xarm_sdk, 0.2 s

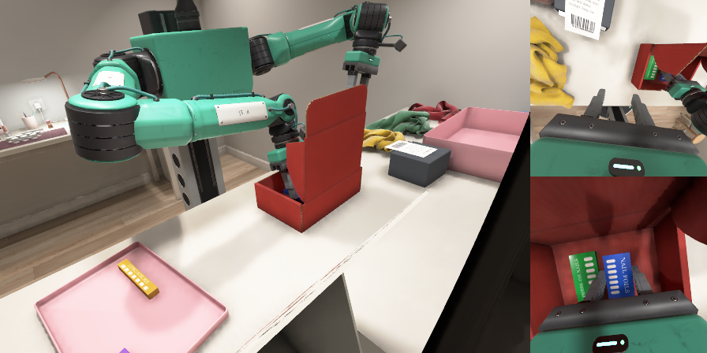R 525 -19 820, 34 -1 -94, 1 -100 2, 48. L 499 248 995, 0 -25 -97, 0 -97 25, 50. Base. Camera 940 -463 1184, -69 55 -46, 66 75 -9
right.set_servo_cartesian([525.1, -19.3, 820.5, 178.9, -20.0, 1.1])
right.set_gripper_position(373)
left.set_servo_cartesian([499.5, 247.9, 994.6, 165.2, 0.3, 0.1])
left.set_gripper_position(384)
base.move(0.0, 0.0, 0.0)

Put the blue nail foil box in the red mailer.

right.set_servo_cartesian([524.8, -20.0, 800.6, 179.0, -20.0, 1.1])
right.set_gripper_position(299)
left.set_servo_cartesian([499.6, 248.0, 995.1, 165.3, 0.2, 0.1])
